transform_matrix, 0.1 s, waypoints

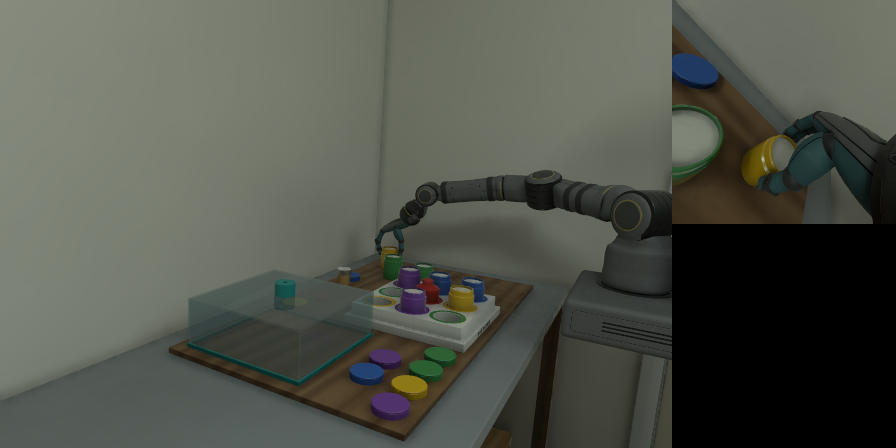R 703 -121 64, 0 0 -100, 100 -1 0, 51, tips 13 5 104, 17 67 106, 3 69 105. Base. Camera 61 1247 420, 51 -84 -18, -85 -53 4
matrix: 0.008 1.000 0.004 0.703 1.000 -0.008 0.002 -0.121 0.002 0.004 -1.000 0.064; gripper: 0.051; thumb: 0.013 0.005 0.104; index: 0.017 0.067 0.106; middle: 0.003 0.069 0.105
base: 0.000 0.000 0.000

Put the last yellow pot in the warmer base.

matrix: 0.004 1.000 0.004 0.703 1.000 -0.004 0.001 -0.122 0.001 0.004 -1.000 0.065; gripper: 0.035; thumb: 0.013 0.014 0.104; index: 0.017 0.064 0.105; middle: 0.003 0.065 0.104
